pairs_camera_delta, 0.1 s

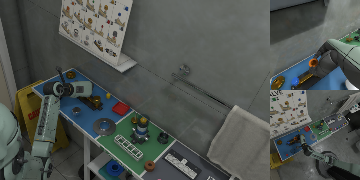R -274 -20 1379, -15 -1 99, 99 3 15, 21, tips 19 28 149, 20 81 150, 8 54 76, -14 52 68. Camera 988, 12 -76 -64

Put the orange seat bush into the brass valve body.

position x=+2 y=+3 z=+2 rotation rx=-0.2 ry=+0.7 rz=+0.6 grip=-15 thumb thumb_x=+2 thumb_y=+16 thumb_z=-3 index index_x=+2 index_y=-16 index_z=-4 middle middle_x=+0 middle_y=-1 middle_z=+1 ring ring_x=+0 ring_y=+0 ring_z=+0
